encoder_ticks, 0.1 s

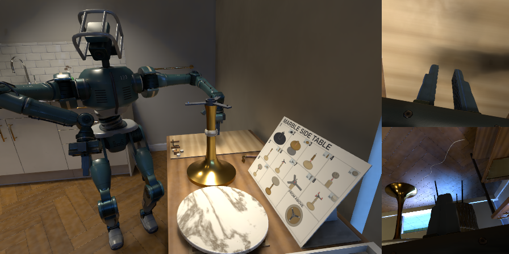R joints 105 43 -127 129 -134 75 -64, 443 -205 122, 55 -18 -82, 32 95 0, 0. L joints 100 96 -115 104 85 -75 71, 327 514 87, 1 1 -100, -88 48 0, 22. Torso joints 328. Base. Camera 1263 -193 559, -82 46 -35, 50 86 -4
3241,2536,606,3511,525,2899,1320,0,3181,3141,741,3237,3010,1192,2854,22,328,0,0,2048

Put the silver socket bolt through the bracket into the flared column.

3241,2536,606,3511,525,2898,1320,0,3159,3130,751,3340,2983,1193,2914,22,328,0,0,2048
